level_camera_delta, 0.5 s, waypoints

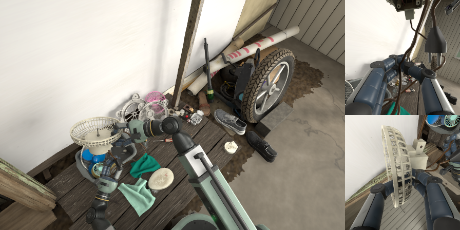R -173 738 397, -91 42 2, 35 78 -52, 0, tips 0 6 138, 12 18 149, -12 17 149. L -179 934 387, 25 -26 93, 90 -28 -32, 0, tips 0 -2 141, 12 1 143, -12 4 143. Camera 1340, 7 82 56, 100 -8 0

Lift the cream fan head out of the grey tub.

R500498500500500501500t500521483i500466483m500467484 L514504514538490493501t500476481i500522486m500520487
